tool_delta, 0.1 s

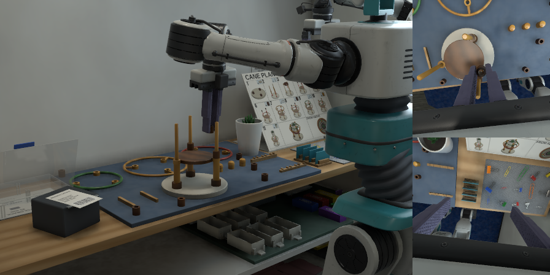R 379 248 1894, 0 100 0, 78 0 63, 128. L 13 366 1555, -5 100 7, 76 -1 65, 19. Base. Camera 552, 0 25 97, 100 0 0

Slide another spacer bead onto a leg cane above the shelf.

R500500500500500500500 L508455469501500499482 B500500500
